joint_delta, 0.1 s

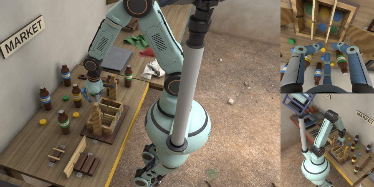R joints -8 21 129 0 23 -65, 374 55 175, 3 2 -100, 29 96 2, 27, tips 0 -22 146, 18 11 146, -19 11 146. Torso joints 315. Base. Camera -21 805 1041, 15 -71 -69, -96 -28 8

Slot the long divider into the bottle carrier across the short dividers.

R483504442493555617502t500500500i500500500m500500500 B500500500
